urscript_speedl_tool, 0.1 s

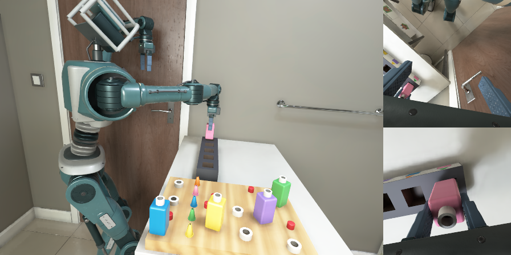R 128 344 1148, 0 100 0, 10 0 99, 43. L -233 51 1146, 0 100 0, -45 0 89, 110. Base. Camera 479, 2 29 96, 100 -7 0

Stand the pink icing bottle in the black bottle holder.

speedl(in_tool([0.000, 0.000, 0.000, 0.00, 0.00, 0.00]), a=5) # right
rq_move(167) # right
speedl(in_tool([0.000, 0.000, 0.000, 0.00, 0.00, 0.00]), a=5) # left
rq_move(0) # left
set_base([0.000, 0.000, 0.00])
